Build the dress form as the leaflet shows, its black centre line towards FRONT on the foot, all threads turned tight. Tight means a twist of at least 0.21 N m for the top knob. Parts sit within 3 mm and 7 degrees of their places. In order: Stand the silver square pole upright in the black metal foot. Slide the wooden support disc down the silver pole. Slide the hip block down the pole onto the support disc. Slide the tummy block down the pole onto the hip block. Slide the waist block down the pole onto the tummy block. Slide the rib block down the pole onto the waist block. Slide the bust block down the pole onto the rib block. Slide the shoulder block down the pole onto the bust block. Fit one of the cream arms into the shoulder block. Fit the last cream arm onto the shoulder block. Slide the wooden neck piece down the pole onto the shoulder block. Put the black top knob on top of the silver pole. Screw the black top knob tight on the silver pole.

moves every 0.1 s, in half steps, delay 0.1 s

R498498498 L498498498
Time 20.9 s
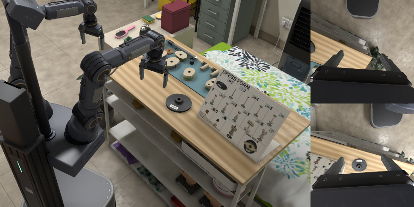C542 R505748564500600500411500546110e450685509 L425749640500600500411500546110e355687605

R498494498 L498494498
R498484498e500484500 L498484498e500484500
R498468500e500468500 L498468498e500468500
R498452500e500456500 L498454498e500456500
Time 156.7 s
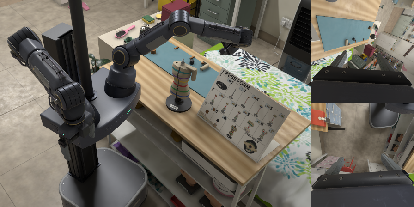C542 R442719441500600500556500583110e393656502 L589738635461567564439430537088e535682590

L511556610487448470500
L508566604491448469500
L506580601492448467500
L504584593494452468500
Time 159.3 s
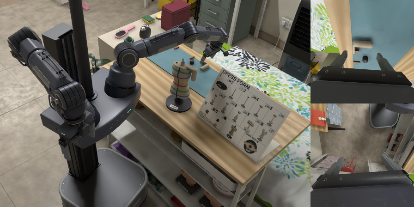C542 R442719441500600500556500583110e393656502 L591806692478594526425500434088e549720631

L493560505
L497564505
L496554501
L498534500
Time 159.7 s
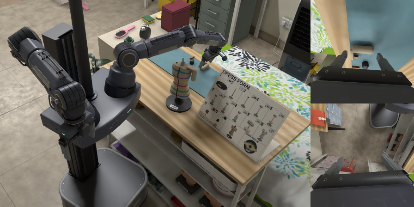C542 R442719441500600500556500583110e393656502 L590818693477594526425500434088e550729633

L498514500
hold
hold
hold
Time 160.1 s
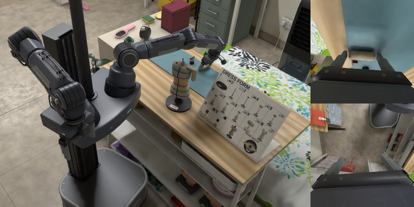C542 R442719441500600500556500583110e393656502 L590821693478594526425500434088e550730633

L498498498500500500478
hold
L498498500
hold
hold
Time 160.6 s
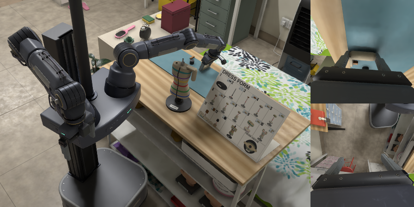C542 R442719441500600500556500583110e393656502 L590821693477594526425500434073e550730633

hold
hold
L498498500500500500490
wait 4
L498492498
L498482498
L500464500
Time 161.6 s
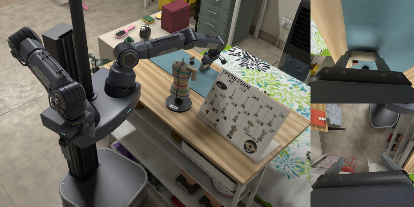C542 R442719441500600500556500583110e393656502 L590820693477594526425500434073e550729633

L498448500
L498430500502504498500
L498412498505510495500
L495402495508524488500
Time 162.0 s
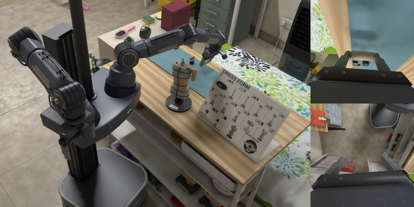C542 R442719441500600500556500583110e393656502 L590804693481594529421503438073e549718630

L486402490511540484500
L475404482514552477500
L465408472513558471500
L457412463511562468500
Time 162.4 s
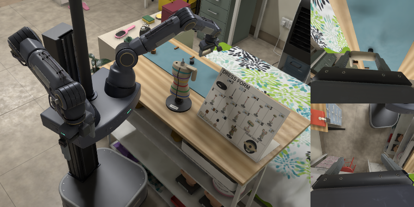C542 R442719441500600500556500583110e393656502 L586788690506592539408520467073e538688622

L452420456506562466500
L453430453503558469500
L458442459499550474500
L468456467498538478500
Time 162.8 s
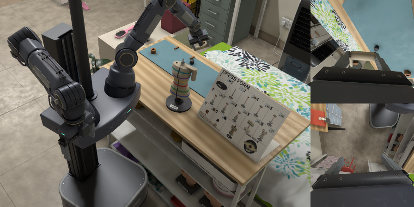C542 R442719441500600500556500583110e393656502 L577773681540586532409541505073e511667629

L476468478497528484500
L480476481498522488500
L485480482498518490500
L487484486499514492500
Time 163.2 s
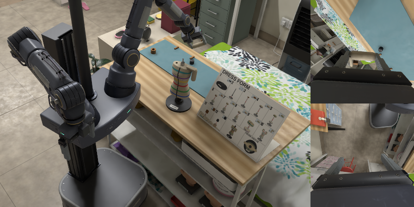C542 R442719441500600500556500583110e393656502 L573768677553582523415550520073e496663635

L493490493
L498496498
L500500498500502500500
L500500500
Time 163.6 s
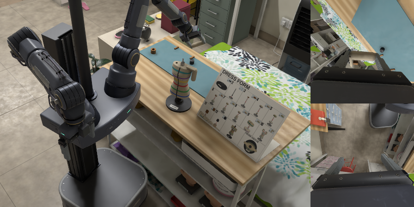C542 R442719441500600500556500583110e393656502 L572767676555581520417551522073e494662636

hold
L495496497500504498500
L488490490499510494500
L478482481496518490500
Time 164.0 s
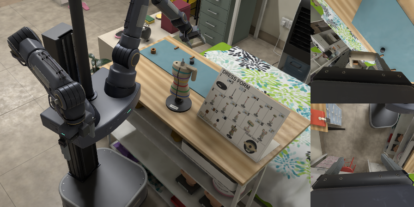C542 R442719441500600500556500583110e393656502 L571766675557580518419552525073e493662636

L473474472494526487500
L467466463491536483500
L457456453488546478500
L446448445485556472500
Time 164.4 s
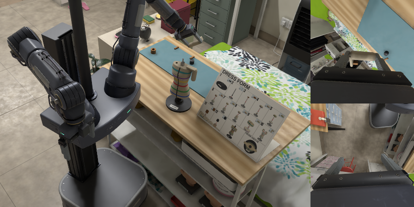C542 R442719441500600500556500583110e393656502 L563758666570572495436565541073e488659631

L439446440481558473500
L436450434477560476500e507502503
L433454433474562480500
L433456429471566483500
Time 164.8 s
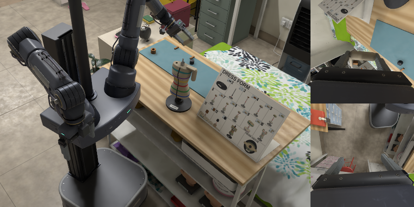C542 R442719441500600500556500583110e393656502 L551748653570556455468580550073e488658630

L427460434469564485500
L432466439470560489500
L433470441468558493500
L435476440467558498500e504524544
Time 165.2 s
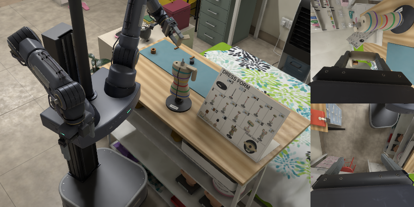C542 R442719441500600500556500583110e393656502 L539742642552540424491591542073e489661637

L437480442467560500500
L442488447470558501500
L448496448470558505500
L457508451469558508500
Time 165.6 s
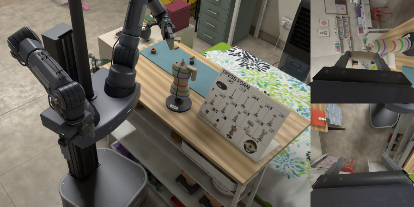C542 R442719441500600500556500583110e393656502 L526739630511518402504598518073e491667646

L468522455470558511500
L483540460473552511500
L503554469483538509500
L514562477491522506500
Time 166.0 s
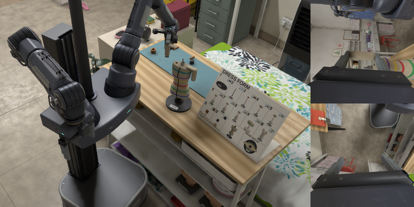C542 R442719441500600500556500583110e393656502 L524746623479501402501600501073e500680658

L517556483
L516548487e517540525
L512534490
L509522494
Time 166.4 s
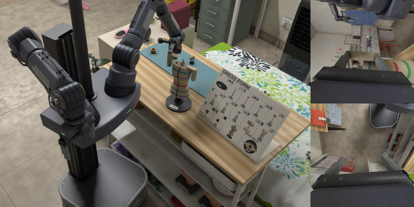C542 R442719441500600500556500583110e393656502 L528757620476500403500600500073e505689663

L503510495
hold
hold
hold
L498500500500502500500
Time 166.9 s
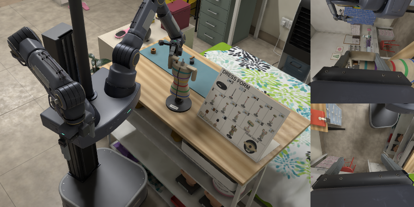C542 R442719441500600500556500583110e393656502 L528758620476500403500600500073e505690664

L498504500
L498508500
L498508500
L498508498
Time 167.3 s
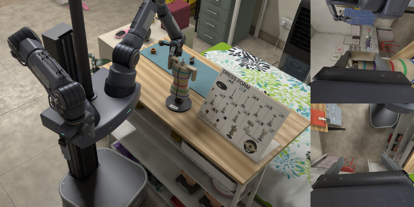C542 R442719441500600500556500583110e393656502 L528759620475500403500600500073e506691664

L498508498
L498510500
L500512500
L500512500
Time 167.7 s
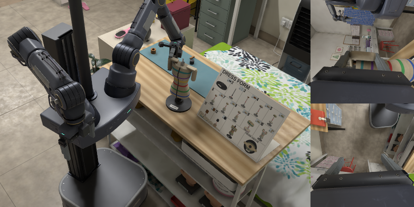C542 R442719441500600500556500583110e393656502 L528761620475500403500600500073e507693665

L498510500
L498508500
hold
hold
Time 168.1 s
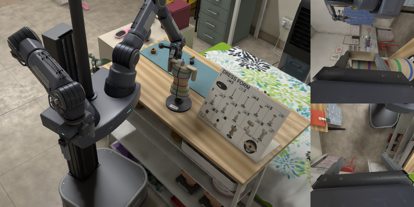C542 R442719441500600500556500583110e393656502 L528763620475500403500600500073e507694666

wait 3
L498500498
hold
L500500500
L500500500500502500500
hold
L498500500500500500500
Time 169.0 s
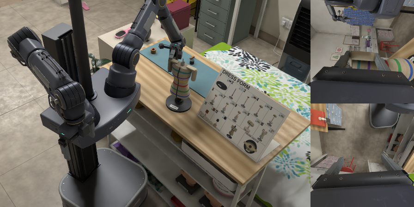C542 R442719441500600500556500583110e393656502 L528763620475500403500600500073e507694666

hold
L498500498500500500515
hold
hold
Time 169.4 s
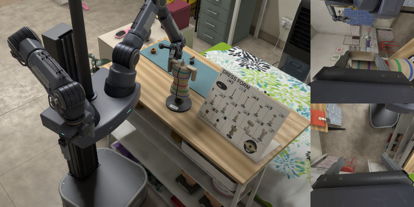C542 R442719441500600500556500583110e393656502 L528763620475500403500600500073e507695666

hold
hold
hold
L501498504
L502498514
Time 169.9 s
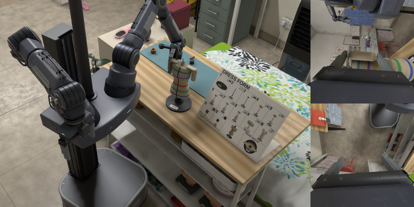C542 R442719441500600500556500583110e393656502 L528763620475500403500600500088e507695666

L505500528
L510500545
L516500566502496500500
L520504590512488498500
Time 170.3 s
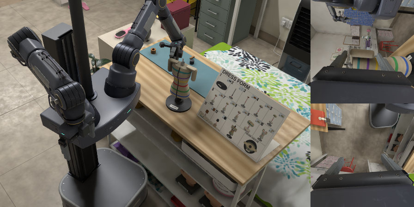C542 R442719441500600500556500583110e393656502 L531764629475500403500600500088e507697668

L521512610522478496463
L516522627532466496500
L505534633540456497500
L494540627545452500500
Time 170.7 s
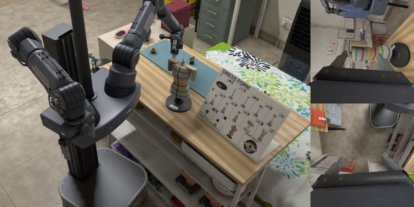C542 R442719441500600500556500583110e393656502 L534767650493517402500599517084e502698671

L487544624547450502500
L481548623550448507500
L474550620549448512500
L470550617546448516500
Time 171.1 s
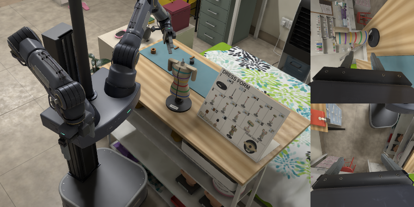C542 R442719441500600500556500583110e393656502 L531778679527552419483585549051e494695672

L466550618544450521500
L462550618543448527500
L458550617542446531500
L455552614541444535500
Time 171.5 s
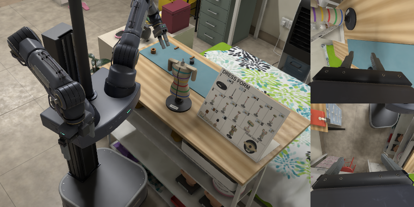C542 R442719441500600500556500583110e393656502 L523788703540578452449563559051e491693672

L453552612537444538500
L450548608534444543500
L449546600529444548500
L456538583522446547500
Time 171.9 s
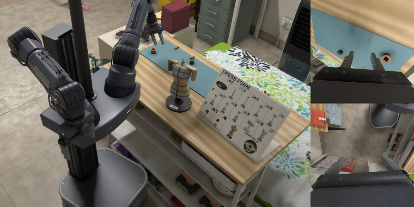C542 R442719441500600500556500583110e393656502 L515797723529594482418534547051e495695672

L461532566518450546500
L473520541513460538500
L485510519509472527500
L495502505504486513500
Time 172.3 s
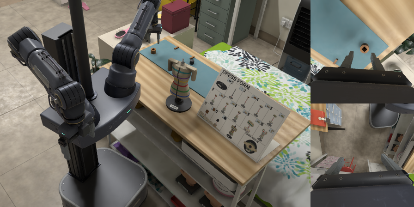C542 R442719441500600500556500583110e393656502 L508803735504600499402504520051e504700671

hold
hold
hold
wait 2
L500500498
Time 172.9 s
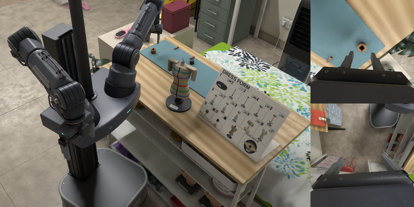C542 R442719441500600500556500583110e393656502 L507803736500600500401500516051e505701671

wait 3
L499512496
L499528496
L499544496
L500552498
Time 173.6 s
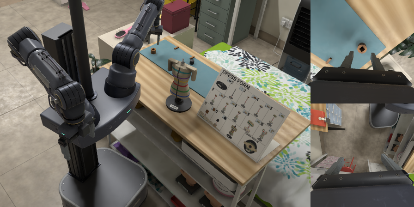C542 R442719441500600500556500583110e393656502 L507807735500600500401500516051e506704672

L500552498
L500546500
L498534500
L498522498
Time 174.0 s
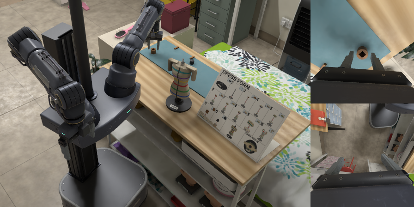C542 R442719441500600500556500583110e393656502 L507817735500600500401500516051e506710674

L498510498
hold
hold
hold
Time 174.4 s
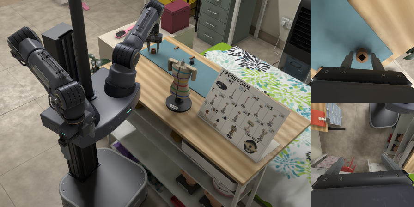C542 R442719441500600500556500583110e393656502 L507819735500600500401500516051e506711675

hold
hold
L500498500
hold
hold
hold
L498498498500500500479
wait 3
L500498500
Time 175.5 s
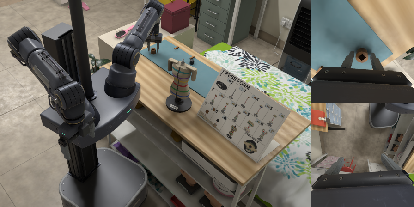C542 R442719441500600500556500583110e393656502 L507819735500600500401500516036e506711675

hold
hold
L498498498500500500493
L498498498500500498504
hold
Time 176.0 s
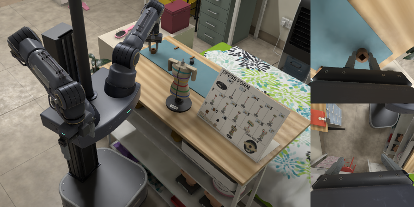C542 R442719441500600500556500583110e393656502 L507819735500600500401500516035e506711675

L500498500500500500500
hold
hold
hold
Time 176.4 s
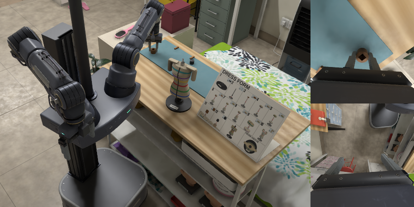C542 R442719441500600500556500583110e393656502 L507819736500600500401500516035e506711675

L498492498
L500482498
L500466498
L500452498
L497434496500502500500
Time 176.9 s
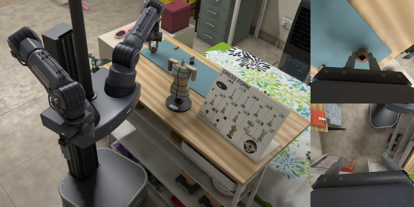C542 R442719441500600500556500583110e393656502 L507815736500600500401500516035e506707673

L499414496500506500500
L505394483500512500500
L511388459498518500500
L518386438500524500500
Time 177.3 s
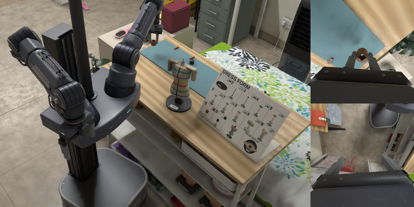C542 R442719441500600500556500583110e393656502 L508797733500600500402500522035e505693666

L521396421500526500500
L525404410498528500500
L528410404498526500500
L529414399498526500500
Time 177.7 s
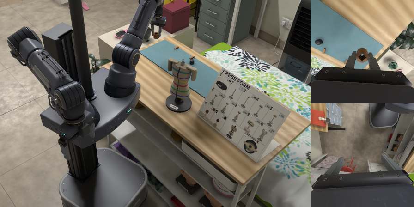C542 R442719441500600500556500583110e393656502 L513774715500600500409500542035e502673649

L529422397498526500500
L530424393498526500500
L532426391500526500500
L531428389500526500500
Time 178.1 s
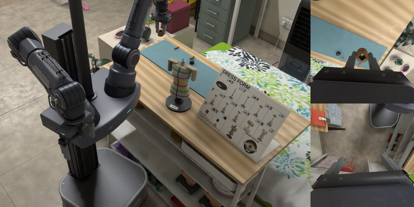C542 R442719441500600500556500583110e393656502 L519758694500600500418500557035e493660632

L533432389498526500500
L533436389498526500500
L533438387498526500500e433478445
L534440384498526500500e438484450
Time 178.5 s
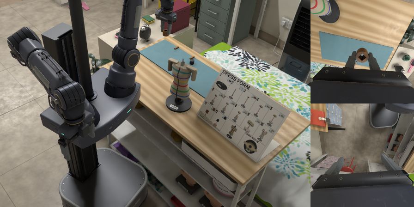C542 R442719441500600500556500583110e393656502 L526745671500600500430500571035e478654619

L534442384498526500500
L534446384498526500500
L534448382500528500500
L534456382498528500500
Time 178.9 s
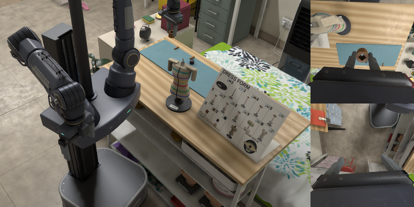C542 R442719441500600500556500583110e393656502 L532735650500600500442500582035e467652612

L537460378498530500500
L537472378498532500500
L539488375498536500500
L534518392498536500500
